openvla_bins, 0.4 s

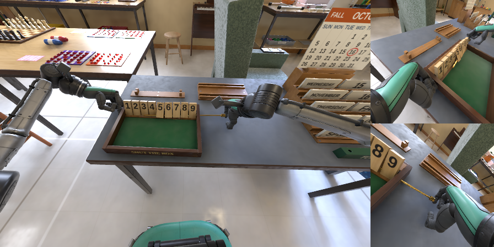R 167 -8 500, -3 63 77, 5 -77 63, 13, tips 17 27 107, 17 67 108, 6 44 74, -10 40 66, -21 39 59. L -258 -42 496, 48 84 24, -57 51 -64, 0, tips 21 -43 81, 19 -40 121, 6 -43 74, -10 -40 66, -22 -39 60. Base. Head -5 33. Camera 385, 3 -63 -78

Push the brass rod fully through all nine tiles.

99 127 128 128 128 128 29 128 128 128 128 127 128 128 128 128 128 128 128 128 128 128 128 128 128 128 128 128 0 128 128 128 128 124 129 128 128 128 128 128 128 128 128 128 128 128 128 128 128
